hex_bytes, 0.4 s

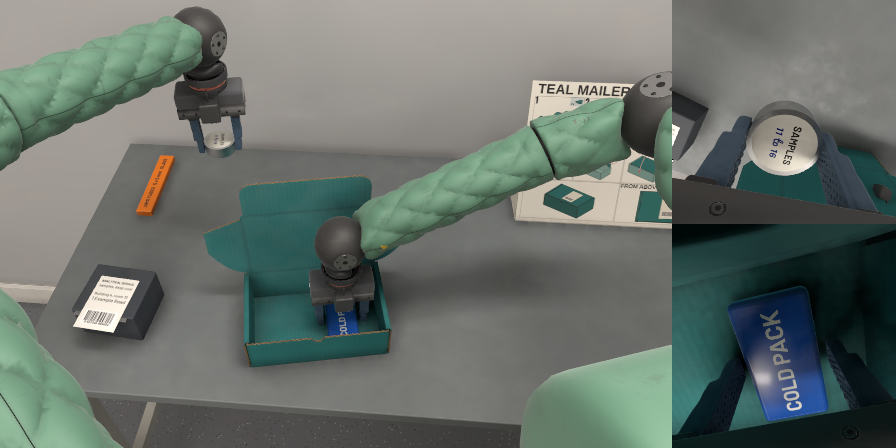R -1 913 617, 0 100 0, 99 0 11, 70. L -217 653 813, 0 100 1, 99 0 11, 55. Base. Camera 933, -1 73 68, 100 1 0

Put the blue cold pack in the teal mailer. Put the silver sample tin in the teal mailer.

7F88027968008008005E14B093350E8008008008E3800800800
